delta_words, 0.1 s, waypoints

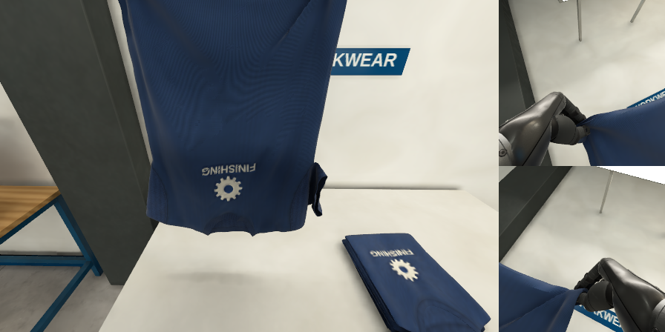R 167 -132 474, -37 52 77, -5 -84 54, 0, tips 16 38 125, 21 50 126, 5 49 125, -12 47 122, -28 49 109. L -236 -133 476, 38 51 77, -6 84 -54, 0, tips 15 -38 125, 20 -51 126, 4 -49 126, -13 -47 121, -28 -49 110. Base. Head 0 29. Camera 709, 0 48 88, 100 0 0

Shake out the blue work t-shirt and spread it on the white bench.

R near 2 tipaway 0t503532485i498481491m500492496r500501500l500500500 L right 0 tipaway 0t504467484i499519491m501509495r500500500l500499500 B500501500
